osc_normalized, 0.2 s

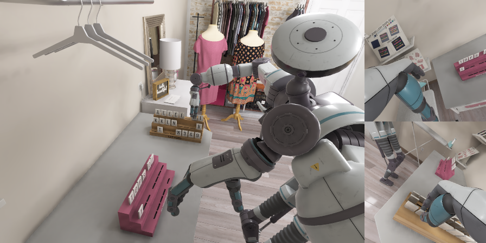R 427 -669 167, -2 -13 -99, 20 97 -13, 2, tips 22 45 153, 30 67 154, 6 68 155. L 459 380 495, -1 -1 -100, -100 1 1, 119, tips 21 14 152, 30 -130 154, 6 -130 154. Base. Camera 529 699 894, -1 -87 -50, -100 -2 5

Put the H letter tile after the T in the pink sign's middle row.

[0.000, 0.001, 0.005, 0.000, 0.000, 0.000, 1.00, 0.000, 0.000, 0.000, 0.000, 0.000, 0.000, -0.002, -0.017, -0.005, 0.000, 0.000, 0.000, 0.000, 0.000, 0.000, -1.00, 0.000, 0.000, 0.000, 0.000, 0.000, 0.000, 0.000, 0.000, 0.000, 0.000, 0.000, 0.000]
